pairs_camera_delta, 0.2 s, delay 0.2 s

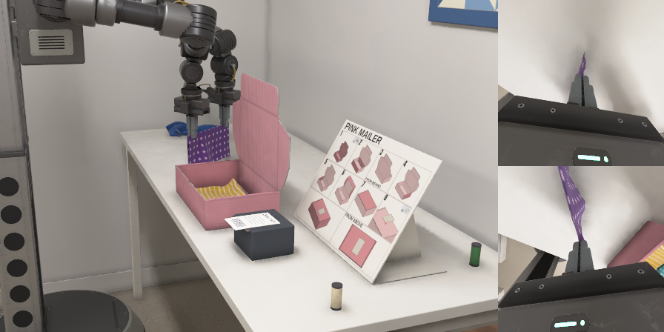R -187 -105 2059, -1 96 30, 87 15 -47, 2. L -87 -152 2223, -1 96 29, 87 15 -48, 2. Base. Camera 1412, 1 -96 -29

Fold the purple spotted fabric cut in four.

R: position x=-6 y=+5 z=+5 rotation rx=-0.5 ry=+0.2 rz=-0.5 grip=+1 | L: position x=-6 y=+4 z=+5 rotation rx=+0.0 ry=+0.2 rz=-0.5 grip=+1 | base forward=+0 left=+0 turn_left=+0.0
